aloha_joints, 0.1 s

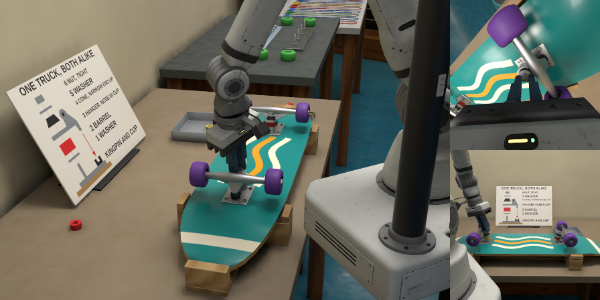R joints -58 20 134 -29 31 -116, 302 278 954, 20 -16 -97, -32 92 -22, 13. Torso joints 553. Base. Camera -651 718 1489, 83 -36 -43, -41 -91 -3
[-1.009, 0.353, 2.331, -0.513, 0.549, -2.030, 0.12, 0.553, 0.000, 0.000, 0.000]

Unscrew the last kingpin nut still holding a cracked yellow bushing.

[-1.009, 0.354, 2.332, -0.511, 0.545, -2.034, 0.26, 0.553, 0.000, 0.000, 0.000]
